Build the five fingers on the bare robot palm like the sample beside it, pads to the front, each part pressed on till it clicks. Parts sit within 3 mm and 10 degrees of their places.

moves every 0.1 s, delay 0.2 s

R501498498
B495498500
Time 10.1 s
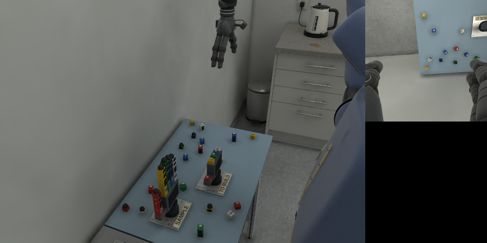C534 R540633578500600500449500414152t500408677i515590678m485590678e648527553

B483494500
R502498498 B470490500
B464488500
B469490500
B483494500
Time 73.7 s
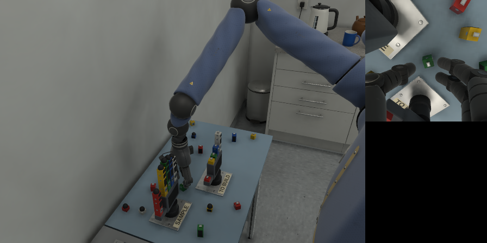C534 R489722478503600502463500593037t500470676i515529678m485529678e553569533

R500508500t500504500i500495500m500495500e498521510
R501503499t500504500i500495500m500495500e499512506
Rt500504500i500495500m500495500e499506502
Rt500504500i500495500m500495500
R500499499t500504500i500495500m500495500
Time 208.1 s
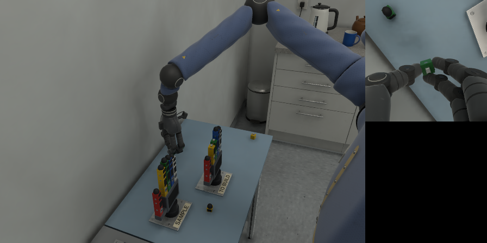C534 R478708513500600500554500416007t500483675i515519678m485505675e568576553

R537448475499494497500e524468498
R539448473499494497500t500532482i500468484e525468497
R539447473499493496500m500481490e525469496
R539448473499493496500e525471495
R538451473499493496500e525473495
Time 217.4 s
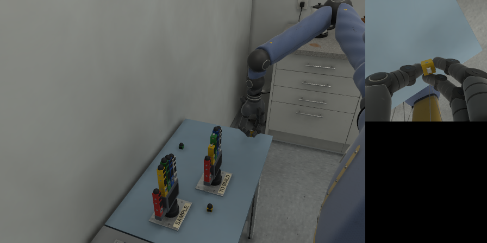C534 R567711540502600501592498539005t500485675i515520678m485503675e654588587

R470447442499527498500i500466483m500483491e452457474
R463447446500527498500e452459471
R458447449500526498500e453462468
R452447452500526498500e454465466
R448448455500527498500e455469465
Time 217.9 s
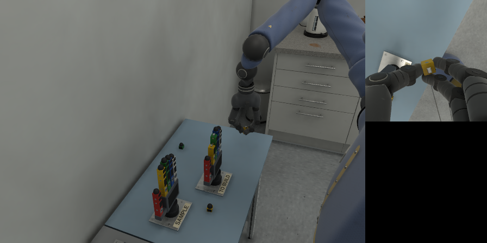C534 R552684510505600500599495491004t500485675i515520678m485503675e627563574

R447457457500527498500e453476465
R448468458500526498500e453481465
R457487463500522499500e460482465
R469504470501516499500e467490472
R483519482501510500500i500465482m500484492e475505488
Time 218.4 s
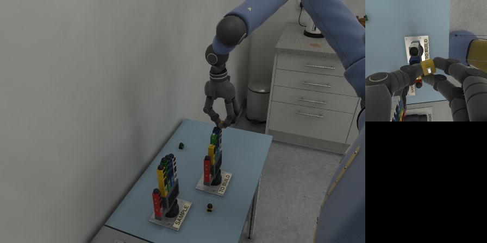C534 R525660487509600498584491446004t500485675i515520678m485503675e600546554

R493527492e483515502
R499523498499501501500e491515507
R501514499
R501505498
hold
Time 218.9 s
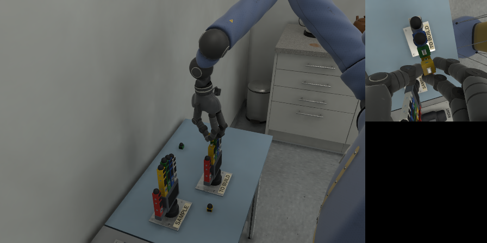C534 R516669479510599498573491433004t500485675i515520678m485503675e587547547

hold
hold
R501504500
R501509501499500500500
R501510500i500464481m500485492
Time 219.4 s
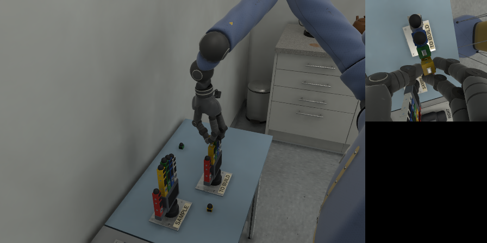C534 R516671479510599497574491433004t500485675i515520678m485503675e587548548

R501507499
R501506498
R500507498
hold
Rm500486493
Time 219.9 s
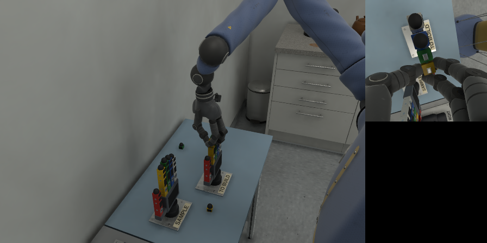C534 R516676480510599496574490433004t500485675i515520678m485503675e586551550

R501502499
hold
hold
R500506499
R501509499
R501510499t500532481i500469487m500480488
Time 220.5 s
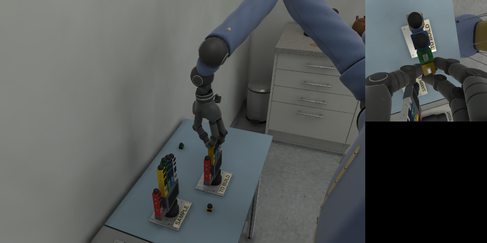C534 R516676480510599496574490433004t500485675i515520678m485503675e585552550

R501511499
hold
hold
R501505499
R501500498e502498500
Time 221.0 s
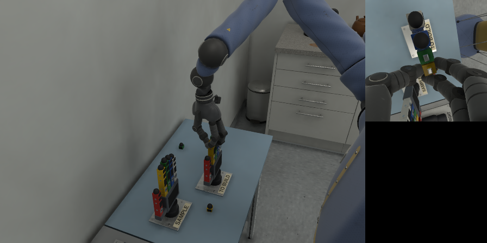C534 R516677480510599497574490433003t500486673i515521677m485502674e585552550

R501497498e502497499
R501496498
R501496498
hold
hold
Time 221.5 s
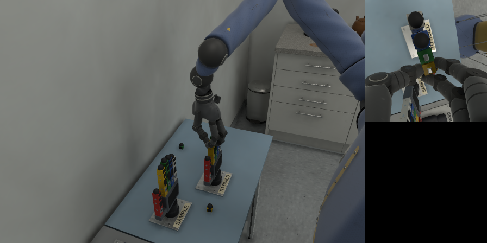C534 R516677480510599496574490433003t500486674i515521678m485502675e585551549

R500498497t500517493i500483495m500490495
Rt500501500i500499500m500499500
R500495497t500499500i500501500m500502500
R499489498500501500500t500498500i500503500m500503500
R497477505501504500500t500497499i500503499m500504499
R494467513501509500500t500491500i500507499m500514501
R489468525502516501500t500487501i500509500m500523502e518490503
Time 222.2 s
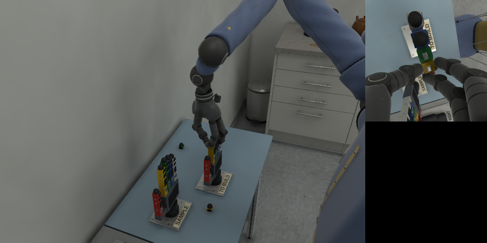C534 R516675479510599496573490433008t500483675i515524679m485504675e586550549

R484477535503521501500t500489502i500506500m500521503e515495506
R482498541503524501500t500493501i500502500m500515502e507508511
R480519543503526501500t500496501e500520516
R480536543503527501500e494529518
R480546543503527502500e491535520
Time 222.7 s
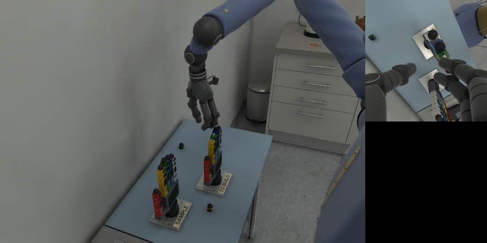C534 R510662492508600497554493416035t500471676i515531678m485525677e593547552

R480550543503527502500e491538520
R481551544503527502500e491539519
R481551544503526503500e490540517
R480551543503526503500e491540516
R480551543503527503500e491541515
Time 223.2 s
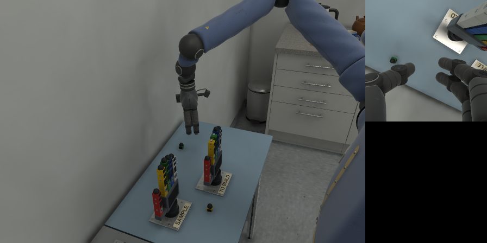C534 R499687519506600497502497400040t500468676i515531678m485530678e590565561

R480550543503527503500e490542513
R482547539502524503500e491539511
R486542532502520503500
R491529520502513502500
R495515509501507502500
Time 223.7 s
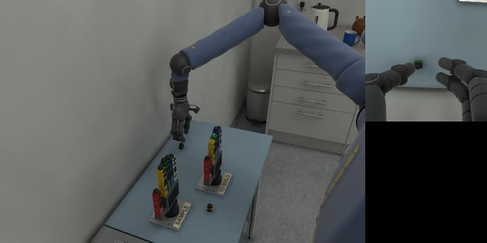C534 R489714542502600499455500410040t500468676i515531678m485530678e585584568

R498504502
hold
hold
R500507499t500504500i500496500m500497500
R500515499m500496500
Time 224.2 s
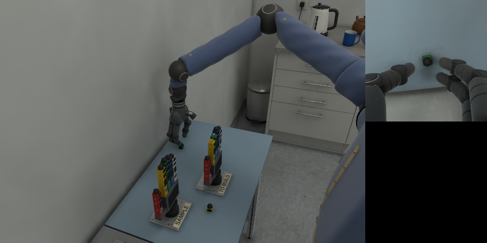C534 R486722549500600500444500417040t500468676i515531678m485530678e584591570

R501519499t500504500i500496500
R501518499501499500500t500504500i500496500m500496500
R501514499t500504500i500496500m500496500e494510499
R500508498t500504500i500496500m500496500e496506499
R500502498t500504500i500496500m500496500e499503500
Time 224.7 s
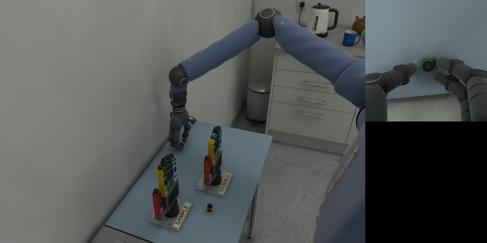C534 R486730549500600500445500417031t500473676i515527678m485526678e582596570

Rt500504500i500496500m500496500e499503500
Rt500504500m500496500
Rt500504500i500496500m500496500
Rt500504500i500496500m500496500
Rt500505500m500496500
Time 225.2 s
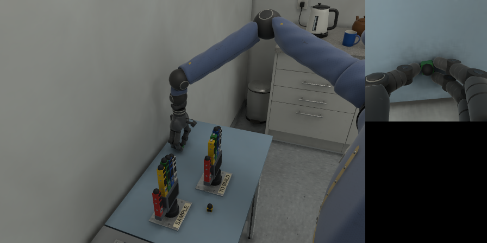C534 R486732549500600500445500417021t500478676i515522678m485521678e582597570

Rt500499500i500501500m500496500
Rt500499500m500496500
Rm500496501
Rm500496500
Rm500495500
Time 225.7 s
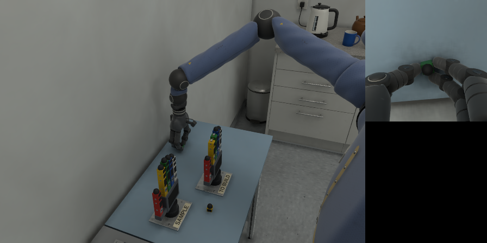C534 R486732549500600501445501417015t500480677i515521678m485515678e581597570

Rm500495500
R501497499m500495500
R501491499t500507498i500495499m500496498
R500476499t500522491i500484495m500486493
R500461498t500525488i500481493m500484491e506480498
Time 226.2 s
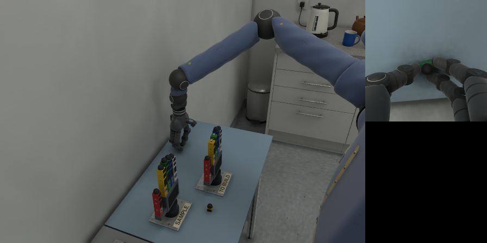C534 R486732549500600501445501417014t500480677i515522678m485510678e582596570

R502451495500498500500t500523489i500480492m500485493e508475497
R505448489500494499500t500522489i500476490e508472495
R513448476500486498500t500523488i500474489e508468492
R519448463499477497500t500527485i500471487m500488493e507464489
R525447451498469496500t500530483i500469486m500485492e507462487
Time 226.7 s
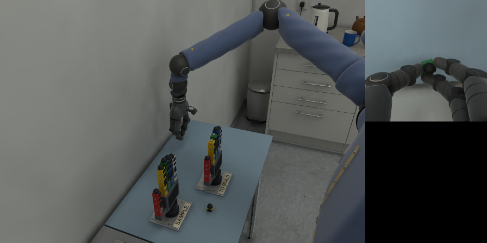C534 R487713547500600501448500414004t500485675i515521678m485501674e586585569

R528447444498465495500t500531481i500467484m500484491e506461484
R530448441497463495500t500532482i500466484e504462481
R530448441496462495500e505462480
R530448441496462495500e506462479
R530449441495463495500e505464477
